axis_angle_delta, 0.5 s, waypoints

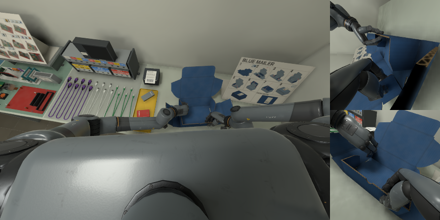R 274 -296 853, -21 28 -94, 97 21 -15, 0, tips 16 37 123, 24 53 124, 6 50 121, -13 49 121. L 395 -132 862, 69 -12 -71, 12 99 -5, 0, tips 11 -40 122, 24 -54 125, 6 -53 123, -13 -52 122. Base. Head -3 69. Camera 100 -1 1568, 37 -2 -93, -5 -100 0

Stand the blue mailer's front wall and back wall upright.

right position: 0.4 -0.2 -0.5; rotation: -0.85 -0.23 -0.48 0.6; thumb: 0.1 2.0 -0.8; index: 0.0 -0.6 -0.2; middle: 0.0 -0.6 -0.3; ring: 0.0 0.0 0.0
left position: -0.8 0.3 -2.6; rotation: 0.66 -0.74 -0.14 2.0; gripper: 0.0; thumb: 1.0 -2.8 -1.3; index: -0.2 2.2 -1.0; middle: 0.0 0.8 -0.4; ring: 0.1 0.8 -0.4
base: 0.0 0.0 0.0
